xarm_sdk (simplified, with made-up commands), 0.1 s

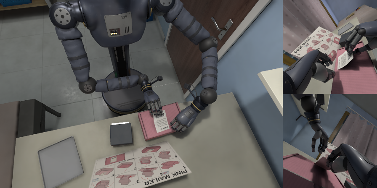R 518 114 948, 86 11 -50, 51 1 86, 0, tips 15 41 123, 20 51 125, 4 52 125, -12 48 121, -28 49 110. L 596 173 961, 12 -25 -96, -43 86 -28, 25, tips 15 -27 125, 21 -66 125, 4 -67 125, -12 -68 121, -27 -70 109. Base. Camera 699 -70 1739, -37 14 -92, 27 96 4
right.set_servo_cartesian([518.4, 114.4, 948.5, 120.3, -3.0, 95.8])
right.set_gripper_position(0)
right.move_thumb(14.8, 41.1, 123.3)
right.move_index(20.2, 51.3, 124.8)
right.move_middle(4.3, 52.1, 125.1)
right.move_ring(-12.1, 48.5, 120.7)
right.move_little(-27.9, 48.8, 109.6)
left.set_servo_cartesian([595.7, 172.9, 960.9, -163.9, 0.1, -153.7])
left.set_gripper_position(219)
left.move_thumb(15.0, -27.1, 124.6)
left.move_index(21.1, -66.4, 125.2)
left.move_middle(4.2, -67.2, 124.8)
left.move_ring(-12.5, -67.7, 121.4)
left.move_little(-27.0, -69.5, 109.3)
base.move(0.0, 0.0, 0.0)

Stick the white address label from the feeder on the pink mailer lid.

right.set_servo_cartesian([510.8, 114.2, 933.0, 120.3, -3.0, 95.8])
right.move_thumb(15.7, 54.0, 118.4)
right.move_index(19.9, 41.6, 120.8)
right.move_middle(4.0, 47.4, 122.7)
right.move_ring(-12.5, 48.6, 120.3)
right.move_little(-27.8, 48.8, 109.6)
left.set_servo_cartesian([596.7, 140.2, 960.2, -163.9, 0.1, -153.2])
left.set_gripper_position(216)
left.move_thumb(15.2, -27.1, 124.6)
left.move_index(20.6, -67.0, 126.0)
left.move_middle(4.2, -67.4, 124.7)
left.move_ring(-12.5, -67.6, 121.5)
left.move_little(-27.1, -69.3, 109.3)
